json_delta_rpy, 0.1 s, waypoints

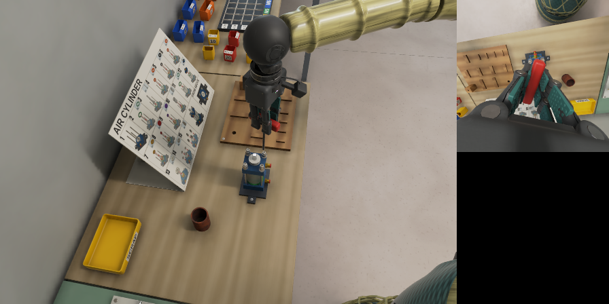R 629 -194 284, -1 0 -100, 11 99 0, 17. Base. Camera 403 276 921, 33 -46 -83, -86 -51 -7

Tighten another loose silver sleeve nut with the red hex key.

{"arm": {"position": {"x": -6.3, "y": 19.8, "z": -0.1}, "rotation": {"roll": 0.1, "pitch": -0.2, "yaw": 52.0}, "grip": 0.00}, "base": {"forward": 0.3, "left": 0.1, "turn_left": 0.0}}
